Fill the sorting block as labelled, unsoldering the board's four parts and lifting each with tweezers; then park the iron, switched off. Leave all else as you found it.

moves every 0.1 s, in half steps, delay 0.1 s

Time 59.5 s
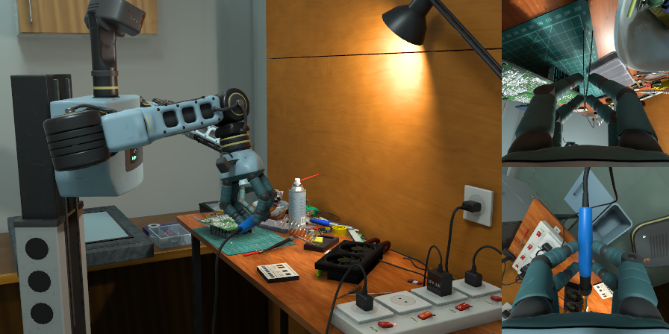C510 R501575520521596483409526533013t518486631i519515630m481515630r481485630e429532483 L502619701517582445598491518009t519514632i519488632m481491631r481508631e423541736

Lt500502501m500508497r500494497
Lt500500501i500501500m500508496r500492496
hold
hold
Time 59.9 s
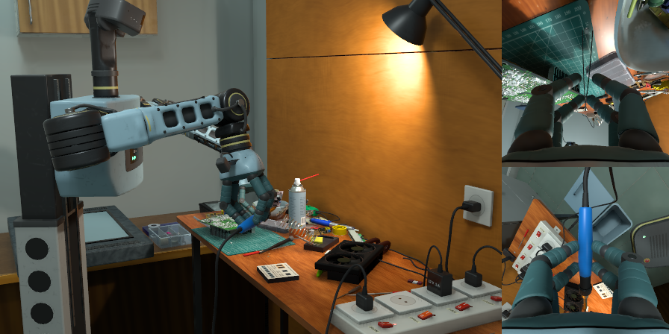C510 R501575520521596483409526533013t518486631i519515630m481515630r481485630e429532483 L502619701517582445598491518013t519516632i519487632m481492631r481509631e423541736

hold
Lt500494499i500503499m500502499r500496499
Lm500504499r500495499
Lt500495500m500505498
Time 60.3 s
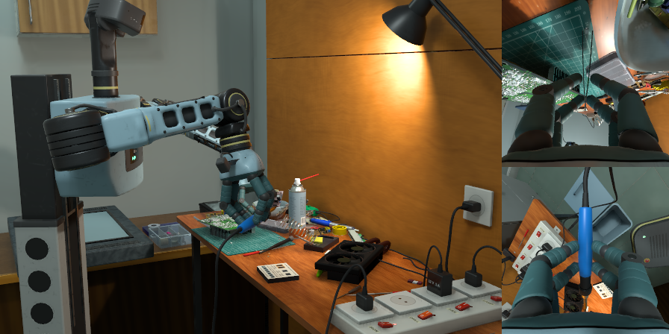C510 R501575520521596483409526533013t518486631i519515630m481515630r481485630e429532483 L502619701517582445598491518007t519513631i519489632m481492631r481509631e423541736

Lm500507497
Lt500498501i500502500m500508497r500493498
Lt500497500i500504499m500508496r500492497
hold
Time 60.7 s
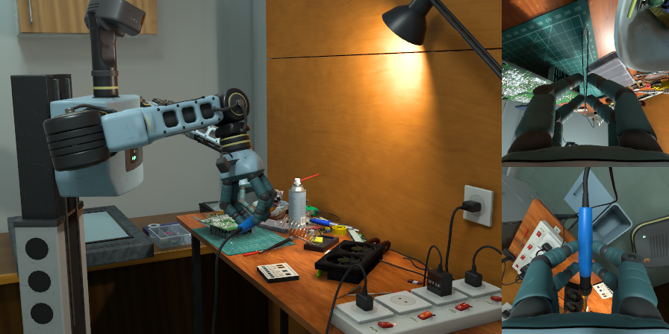C510 R501575520521596483409526533013t518486631i519515630m481515630r481485630e429532483 L502619701517582445598491518004t519510632i519490632m481492631r481508631e423541736

hold
hold
L495478507
L492462513
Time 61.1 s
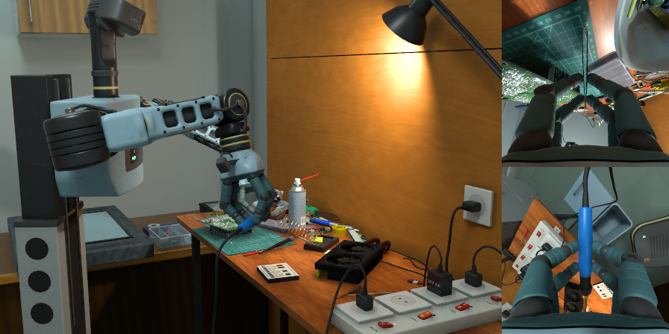C510 R501575520521596483409526533013t518486631i519515630m481515630r481485630e429532483 L502619701517582445598491518002t519509632i519490631m481492630r481508631e423541736

L493462511
hold
L498494500500500500500
L500498500
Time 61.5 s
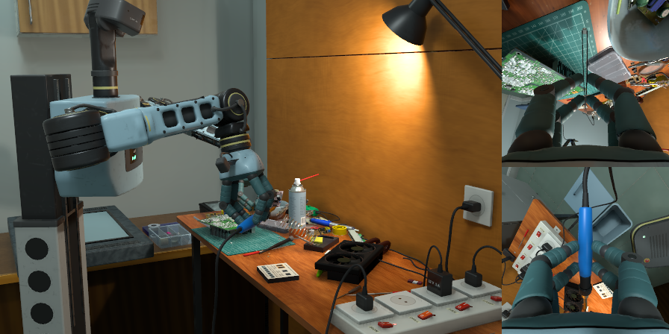C510 R501575520521596483409526533013t518486631i519515630m481515630r481485630e429532483 L501614703518582445598491518002t519509632i519490631m481492630r481508631e420540737

hold
Lt500507500i500496500m500502499r500497498
Lt500505499m500504499
Lt500505499m500505499
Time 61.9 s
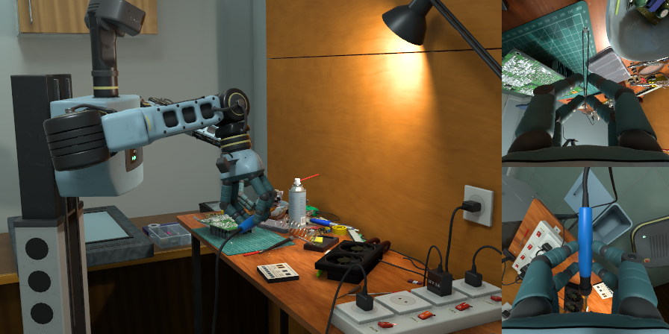C510 R501575520521596483409526533013t518486631i519515630m481515630r481485630e429532483 L501613703518582445598491518007t519512632i519489631m481491631r481508631e420540737

Lt500504500i500498500r500495498
Lt500502501m500507498r500493497
Lt500500501i500501500m500508497r500492497
hold
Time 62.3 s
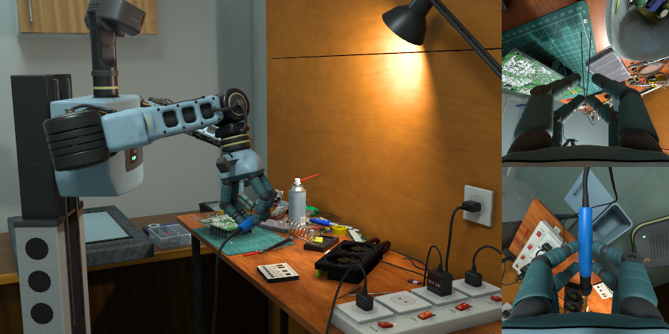C510 R501575520521596483409526533013t518486631i519515630m481515630r481485630e429532483 L501613703518582445598491518013t519516632i519487631m481492631r481509631e420540737

hold
hold
Rt500524488i500461472
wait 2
L498512504
L497526506
L498530504
L500524498
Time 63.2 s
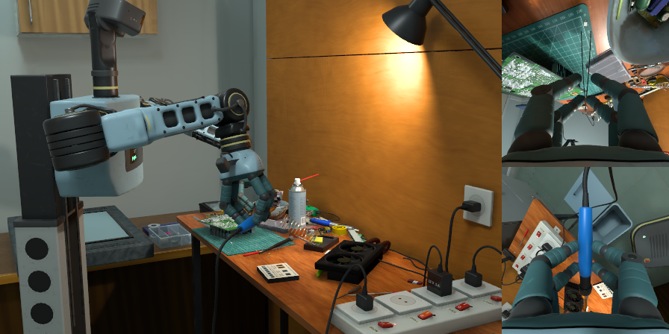C510 R501575520521596483409526533013t518486631i519515630m481515630r481485630e429532483 L501615703517582445598491518011t519515632i519487631m481492631r481509631e421541737

L500512496
hold
L498500498
hold
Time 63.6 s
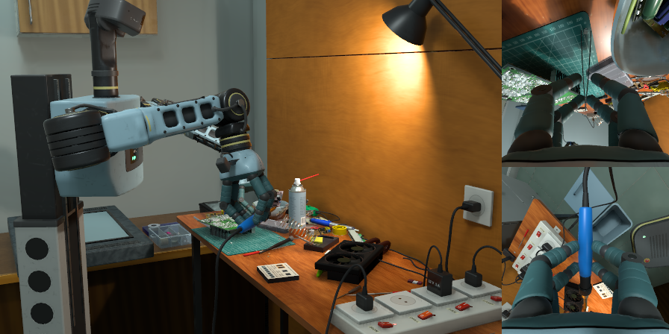C510 R501575520521596483409526533013t518486631i519515630m481515630r481485630e429532483 L501619703517582445598491518011t519515632i519487631m481492631r481509631e422541736

hold
Lt500494499i500503500m500502499r500497499
Lm500502498r500494498
Lr500492496
hold
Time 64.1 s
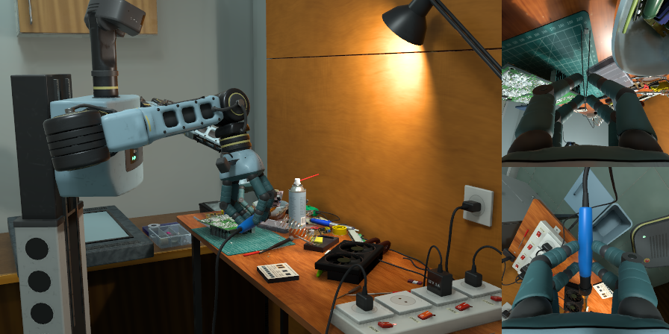C510 R501575520521596483409526533013t518486631i519515630m481515630r481485630e429532483 L501619703518582445598491518005t519510631i519489632m481491631r481508631e422541736

Li500503499m500506497r500492496
Lt500498499i500504498m500508497r500492497
hold
hold
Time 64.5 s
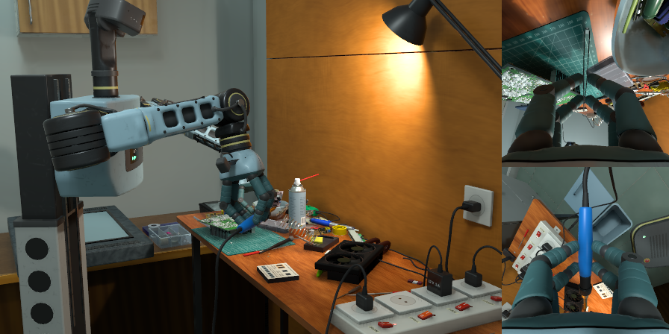C510 R501575520521596483409526533013t518486631i519515630m481515630r481485630e429532483 L501619703518582445598491518003t519509631i519490631m481491631r481507630e422541736

hold
hold
Lt500507500i500496500m500505499r500499500
Lt500506499i500496499m500506498r500498499
Lm500507498
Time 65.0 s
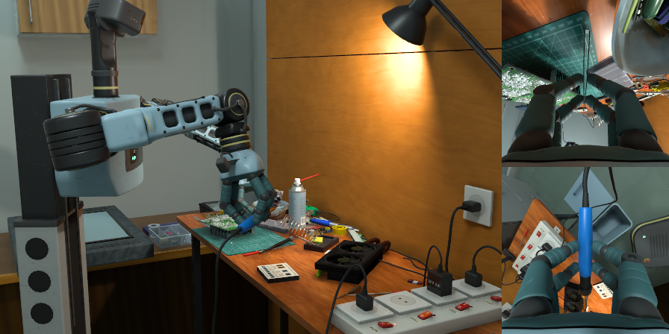C510 R501575520521596483409526533013t518486631i519515630m481515630r481485630e429532483 L501619703518582445598491518004t519510631i519490631m481491631r481507631e422541736

Lt500502500i500496500m500508497r500496498
Lt500500501i500498500m500508496r500494497
Lt500499501i500499501r500493497
hold
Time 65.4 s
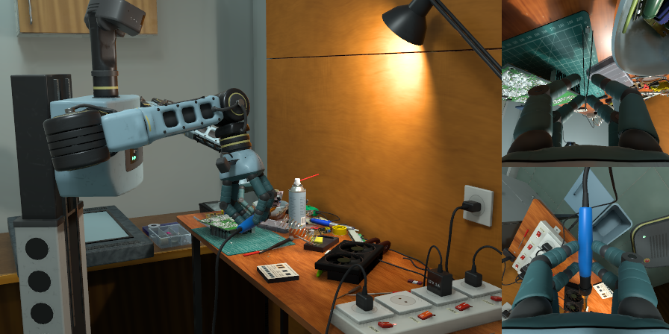C510 R501575520521596483409526533013t518486631i519515630m481515630r481485630e429532483 L501619703518582445598491518014t519515631i519486630m481492631r481509631e422541736

hold
hold
Lt500495500i500504500m500502500r500496499
Lm500503499r500494498
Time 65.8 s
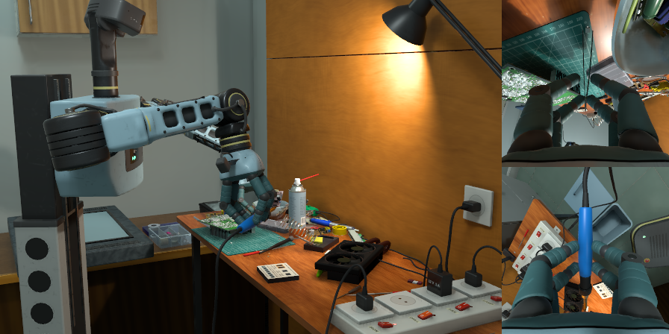C510 R501575520521596483409526533013t518486631i519515630m481515630r481485630e429532483 L501619703518582445598491518013t519514631i519485631m481493630r481509631e422541736

Li500505500m500504499r500492497
Lm500506497r500492496
Li500503500m500508497r500492497
Li500504499r500492496
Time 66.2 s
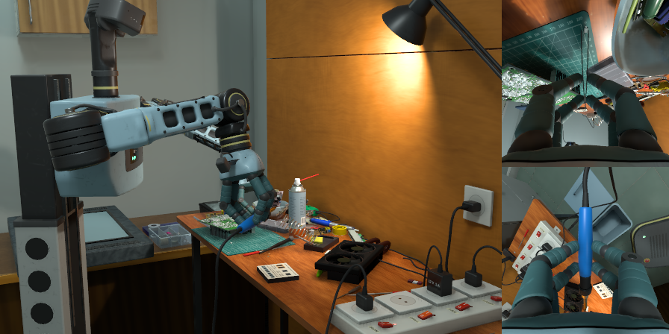C510 R501575520521596483409526533013t518486631i519515630m481515630r481485630e429532483 L501619703518582445598491518004t519510631i519489631m481491631r481508631e422541736

hold
hold
hold
Lt500506500i500496500m500503498r500498499
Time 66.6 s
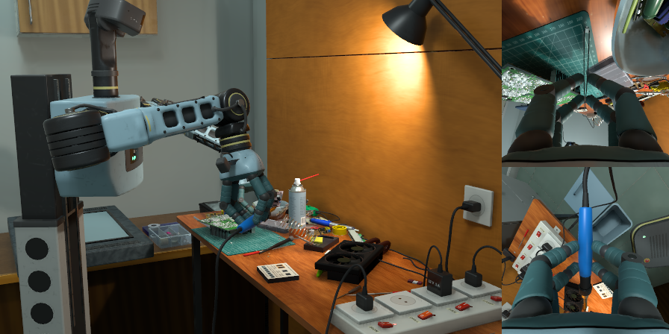C510 R501575520521596483409526533013t518486631i519515630m481515630r481485630e429532483 L501619703518582445598491518003t519510631i519491631m481492631r481508631e422541736

Lm500505498r500496499
Lt500505498i500496499m500505497r500495498
Lt500503500i500498500m500507497r500493498
Lt500500501m500508496r500492496
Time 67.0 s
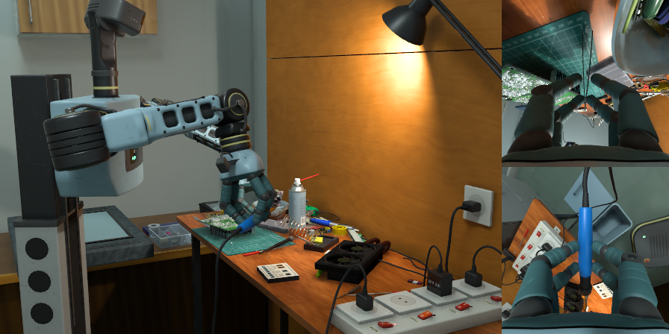C510 R501575520521596483409526533013t518486631i519515630m481515630r481485630e429532483 L501619703518582445598491518012t519515631i519487631m481492631r481509631e422541736

Lt500499501i500501500
hold
hold
hold
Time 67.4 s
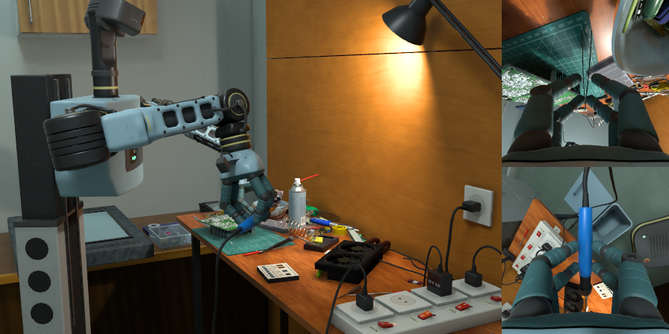C510 R501575520521596483409526533013t518486631i519515630m481515630r481485630e429532483 L501619703518582445598491518011t519515631i519487631m481492630r481508630e422541736

Lt500494499i500503500m500503499r500497499
Lt500494500m500505499r500495499
hold
Lr500494498
Lt500498500i500503500m500507498r500492497
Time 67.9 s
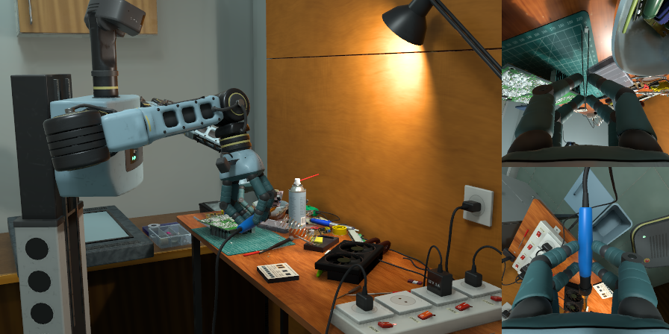C510 R501575520521596483409526533013t518486631i519515630m481515630r481485630e429532483 L501619703518582445598491518005t519510631i519489631m481492631r481508631e422541736

Lt500498499i500504500m500508496
hold
hold
hold
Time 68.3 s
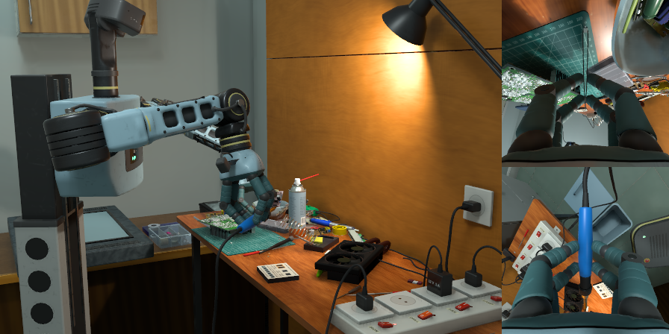C510 R501575520521596483409526533013t518486631i519515630m481515630r481485630e429532483 L501619703518582445598491518003t519509631i519490632m481492631r481508631e422541736

L495478507
L492462513
L492462513
hold
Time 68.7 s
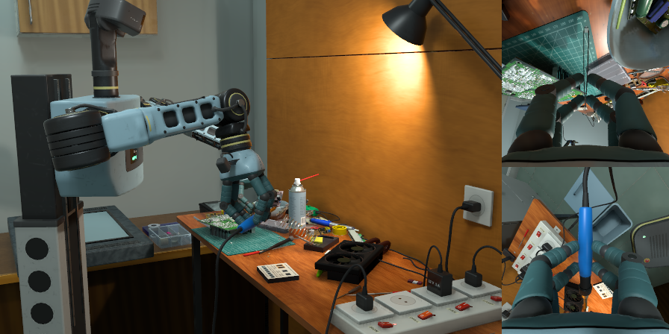C510 R501575520521596483409526533013t518486631i519515630m481515630r481485630e429532483 L501615704518582445598491518003t519510631i519491632m481492631r481508631e421541737

hold
hold
hold
hold
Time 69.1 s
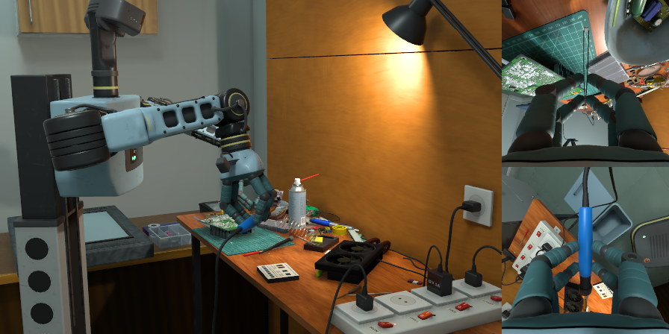C510 R501575520521596483409526533013t518486631i519515630m481515630r481485630e429532483 L501613705518582445598491518003t519510631i519491632m481492631r481508631e420540737

Lt500507500i500495500m500503499r500497498
Lt500506499i500496500m500505498r500496498
Lt500505498m500506497
Lt500502500m500508497r500494497
Lt500500501m500508496r500492497
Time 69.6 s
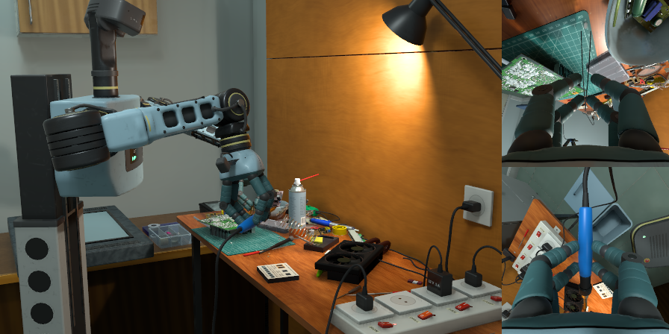C510 R501575520521596483409526533013t518486631i519515630m481515630r481485630e429532483 L501613705518582445598491518012t519515630i519487632m481492631r481509631e420540737

Lt500499501i500501500m500508496
hold
hold
hold
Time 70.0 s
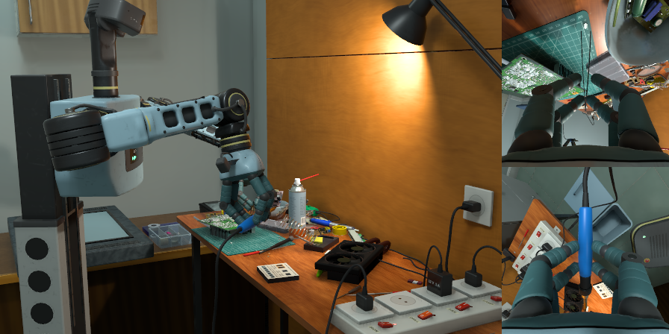C510 R501575520521596483409526533013t518486631i519515630m481515630r481485630e429532483 L501613705518582445598491518011t519515631i519487632m481492630r481508631e420540737

L490510499500524502500
L482522498500544502500
L483528494500544500500
L489526491500528500500
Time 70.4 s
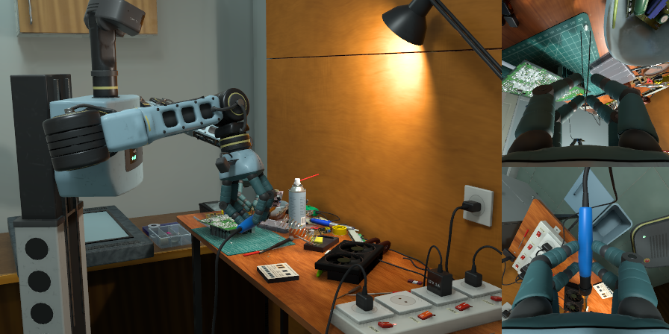C510 R501575520521596483409526533013t518486631i519515630m481515630r481485630e429532483 L499615705510582443599492506010t519515631i519488632m481492630r481508631e423541736

L493516491
hold
hold
hold
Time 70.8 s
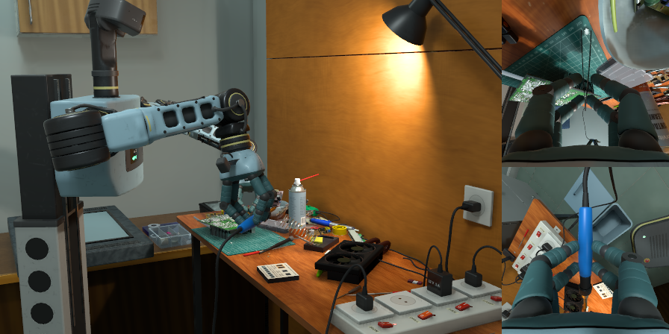C510 R501575520521596483409526533013t518486631i519515630m481515630r481485630e429532483 L498619703503582442599492494010t519515631i519488632m481492630r481508631e426542736

hold
Lt500495500i500503499m500503499r500496498
Lm500504499r500494497
Lm500505499r500493497
